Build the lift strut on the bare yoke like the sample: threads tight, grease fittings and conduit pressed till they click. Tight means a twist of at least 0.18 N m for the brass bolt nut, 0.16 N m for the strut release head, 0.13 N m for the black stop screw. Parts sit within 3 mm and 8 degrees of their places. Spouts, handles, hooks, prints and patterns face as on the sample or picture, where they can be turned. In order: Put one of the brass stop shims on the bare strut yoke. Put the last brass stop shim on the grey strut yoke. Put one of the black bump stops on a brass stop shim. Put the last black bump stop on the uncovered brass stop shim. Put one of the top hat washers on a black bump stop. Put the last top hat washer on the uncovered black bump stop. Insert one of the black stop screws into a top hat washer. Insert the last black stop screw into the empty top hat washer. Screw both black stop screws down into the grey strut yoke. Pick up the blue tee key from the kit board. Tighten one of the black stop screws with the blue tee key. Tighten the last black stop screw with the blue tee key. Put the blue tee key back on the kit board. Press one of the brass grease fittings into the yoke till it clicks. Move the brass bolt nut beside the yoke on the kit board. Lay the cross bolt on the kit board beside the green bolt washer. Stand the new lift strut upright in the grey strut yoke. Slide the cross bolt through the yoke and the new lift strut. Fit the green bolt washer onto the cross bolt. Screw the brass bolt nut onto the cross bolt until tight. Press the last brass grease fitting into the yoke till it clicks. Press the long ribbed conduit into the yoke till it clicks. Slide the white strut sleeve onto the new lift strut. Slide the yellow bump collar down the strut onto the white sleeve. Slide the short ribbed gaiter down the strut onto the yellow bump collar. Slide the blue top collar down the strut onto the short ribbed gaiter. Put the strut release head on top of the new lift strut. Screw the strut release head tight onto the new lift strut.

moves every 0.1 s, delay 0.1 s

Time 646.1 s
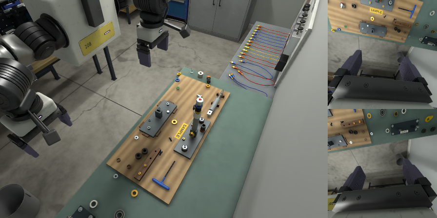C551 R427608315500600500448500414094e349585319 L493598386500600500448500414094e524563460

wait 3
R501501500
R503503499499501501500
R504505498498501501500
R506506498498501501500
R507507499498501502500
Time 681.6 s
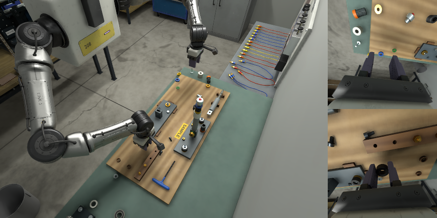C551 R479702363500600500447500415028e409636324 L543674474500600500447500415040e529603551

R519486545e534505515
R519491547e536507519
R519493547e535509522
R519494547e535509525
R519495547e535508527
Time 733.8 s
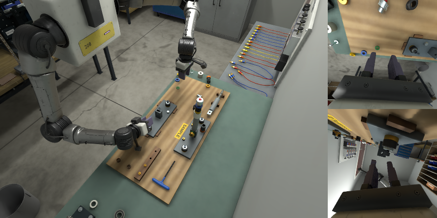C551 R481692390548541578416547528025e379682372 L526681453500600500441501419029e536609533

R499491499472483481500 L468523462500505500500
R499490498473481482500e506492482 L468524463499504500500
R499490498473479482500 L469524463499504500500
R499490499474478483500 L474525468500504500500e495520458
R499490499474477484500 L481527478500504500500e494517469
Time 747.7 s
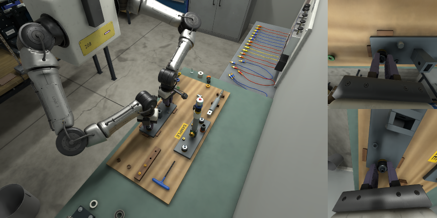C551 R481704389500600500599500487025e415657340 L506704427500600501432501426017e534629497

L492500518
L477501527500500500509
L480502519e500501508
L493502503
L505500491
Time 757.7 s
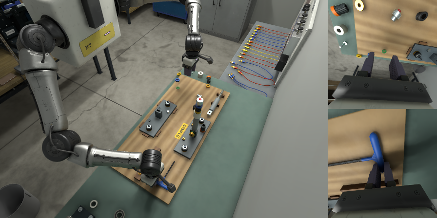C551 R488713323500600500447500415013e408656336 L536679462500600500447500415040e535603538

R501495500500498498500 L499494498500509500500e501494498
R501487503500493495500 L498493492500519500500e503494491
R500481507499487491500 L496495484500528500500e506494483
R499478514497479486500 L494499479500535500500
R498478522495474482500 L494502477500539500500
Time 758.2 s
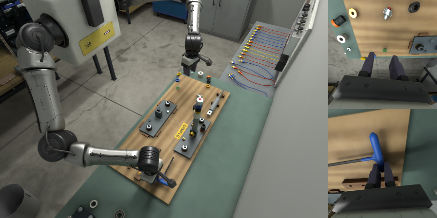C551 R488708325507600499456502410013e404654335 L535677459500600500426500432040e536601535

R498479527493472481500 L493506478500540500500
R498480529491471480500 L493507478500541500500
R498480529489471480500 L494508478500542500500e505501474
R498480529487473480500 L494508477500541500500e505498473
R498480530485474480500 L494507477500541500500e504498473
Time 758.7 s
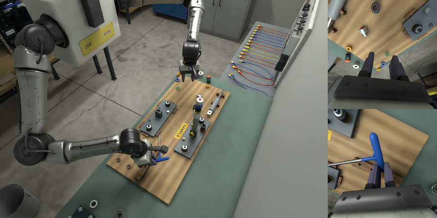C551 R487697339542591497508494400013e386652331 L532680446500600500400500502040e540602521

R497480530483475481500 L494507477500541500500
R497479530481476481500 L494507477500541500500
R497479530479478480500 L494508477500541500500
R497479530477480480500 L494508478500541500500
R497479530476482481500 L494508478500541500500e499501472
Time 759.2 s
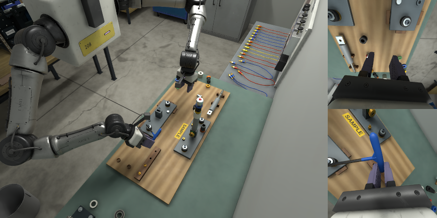C551 R486685355573568497541452422013e374651330 L529684433500600500430499571040e541603506

R497479529475484481500 L494507478499541500500e499498474
R497479529473485480500 L494507477499542500500
R496478530472487480500 L494508478500542500500
R495478530471490480500 L493509478500541500500
R496480530470493481500 L494510478500541500500
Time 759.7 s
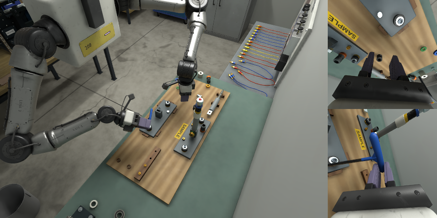C551 R484674372593535497533411469013e367657336 L525688421500600500501500600040e540604492

R495483530471495482500 L495512480500541500500e494504475
R496492524476496484500 L496513483499537500500
R497503517482498488500 L497514487499531500500
R498507509490499493500 L498512494500521500500
R500505503496500497500 L499507498500511499500
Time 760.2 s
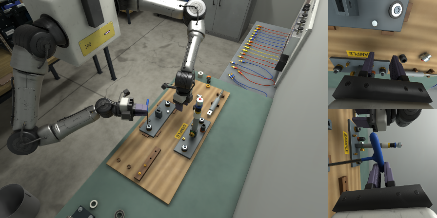C551 R481668385600504497505402517013e362667351 L522695411499600500565500576040e537607480

R501503499 L501503499500505499500
hold
hold
hold
hold
hold
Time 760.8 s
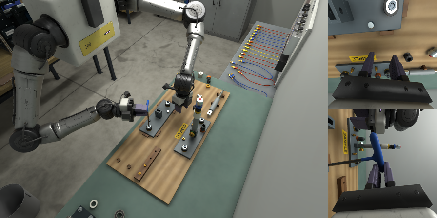C551 R481669386600501497502402521013e361669354 L522697411500600500573499568040e537608479

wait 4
R500501499
R500503499
R500503500
R500502502
R500501503
R500501504e502500498
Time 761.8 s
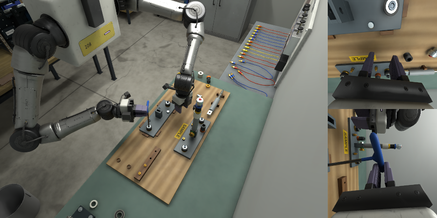C551 R481670386600501496502402521013e360669354 L522697411500600500573499568040e537608479

R500501502501500500500e501499498
R500502494509499500500
R499503486516499499500
R499504484516500499500
R499505488511502500500
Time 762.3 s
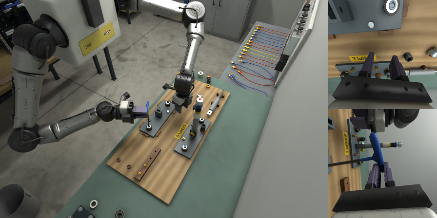C551 R481671383600501497501401511013e359668354 L522697411500600500573499568040e537608479

R497503493506508500500 L500500501
R495502497502515500500
R494502500500519501500
R495502501500518501500
R497501501500511501500
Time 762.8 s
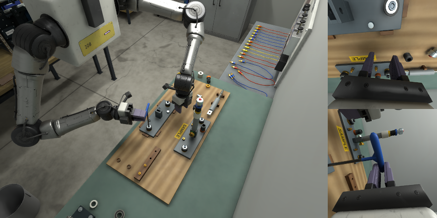C551 R479672380598501478501400500013e357673364 L522697411500600500573499568040e537608479

R498499500
hold
hold
R499500500500504500500
R498500500500508500500
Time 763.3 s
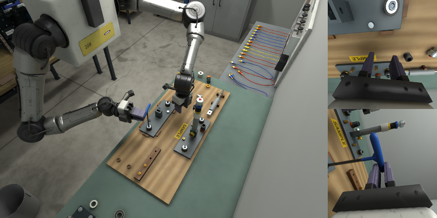C551 R478672380595501469501400500013e357676369 L522697411500600500573499568040e537608479

R496500501500513500500
R495500502500516500500e506513532
R495500502500518500500
R495500502501519500500
R495500503501519500500
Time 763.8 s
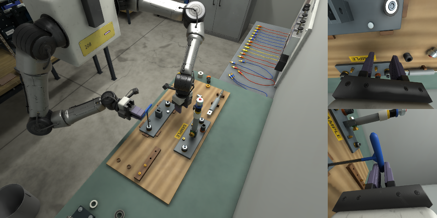C551 R476672381585501448501400500013e359682383 L522697411500600501573499568040e537608479

R496500503500518500500
R497500502500515500500
R498500502501511500500
R498500501501507500500
hold
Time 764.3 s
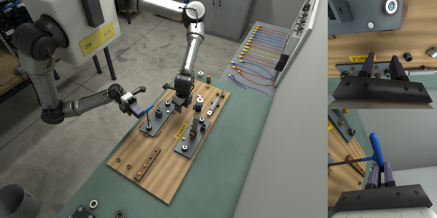C551 R475672382567501426501400499013e364686401 L522697411500600500573499568040e537608479

hold
hold
R502500499500495500500
R503500498500490500500
R502500498500492499500
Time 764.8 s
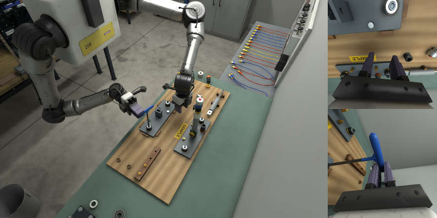C551 R475672382568502427502400499013e364686400 L522697411500600501573499568040e537608479

hold
R500500500499499500500
hold
hold
hold
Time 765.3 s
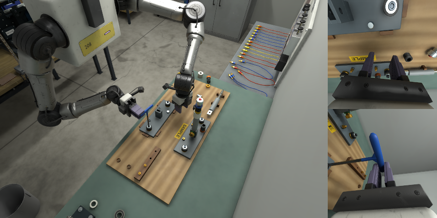C551 R475672382574501432501400500013e362685396 L522697411500600500573499568040e537608479

hold
R500500501500504500500
R498500501500508500500
R498500503500513500500
R497500503500517500500
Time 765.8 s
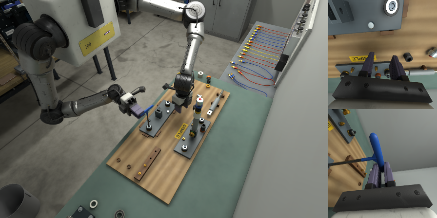C551 R474672382568501426501400499013e363685399 L522697411500600500573499568040e537608479

R497500504500519500500e519503530
R496500504500519500500e521502529
R497500504500516500500
R498500503500512500500
R498500502
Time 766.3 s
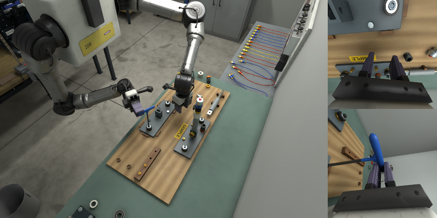C551 R473672384544501410501400500013e373687414 L522697411500600501573499568040e537608479

R499500501501503499500
hold
R500500501500502500500
hold
R500500500500500500500
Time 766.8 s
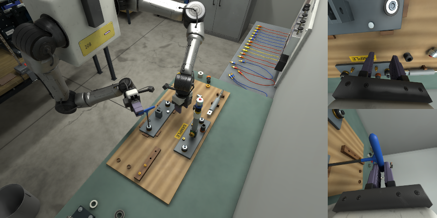C551 R473672384541501409501400500013e374687416 L522697411500600500573499568040e537608479

R500500499501495500500
R501500498500490500500
R501500499500492500500
hold
hold
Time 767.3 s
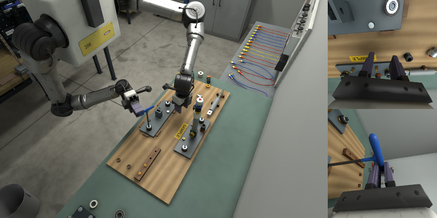C551 R473672383550501413501400499013e371687412 L522697411500600500573500568040e537608479

R500499500 L502494502500501500500
R500497500 L505487506500504500500
R500492500500499500500 L515482516500508500500
R501487501500497500500 L525480526500511500500
R504481503500492501500 L531482533500513501500e508483535
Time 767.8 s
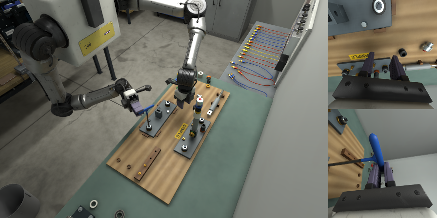C551 R473670383551501414501400500013e371687412 L527691416500600500578499562040e538605484

R508476508499486502500 L533486534500513501500e506485536
R516477517498478502500e499502479 L533491534500513500500e504489535
R524483527497473503500e505505473 L529497531500512500500e502494531
R529490533496470503500 L519504521500508500500
R530497535496470502500 L510508509500505500500
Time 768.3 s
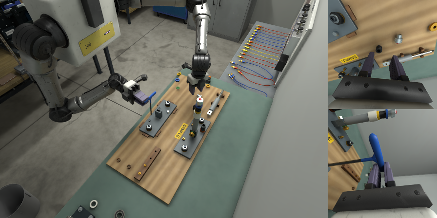C551 R482659393578502437505400504013e371687404 L543686433500600500591500542040e541598503

R529502535496470502500 L502508502
R529505536496469502500
R529505537496469501500
R528506537496469501500
R527508537496469500500
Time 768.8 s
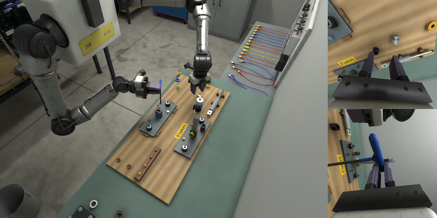C551 R497661413599501489503401514013e381686384 L544688435500600500592500540040e541600504

R525511534496470500500
R519515526496475500500
R513518517497481500500
R506516509499489500500
R501510503500495500500
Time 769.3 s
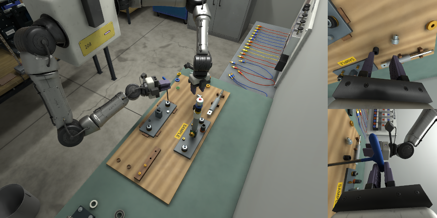C551 R507668427594501533494402520013e398679364 L544688434500600500592500540040e541600504

R500505501
hold
hold
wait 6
R499501499
R498502498
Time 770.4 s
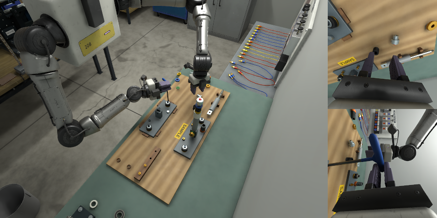C551 R507670427594501535494402520013e398678364 L544688435500600500592500540040e541600504

R498502499
R499502500
R500502501
R499501502
R499501503
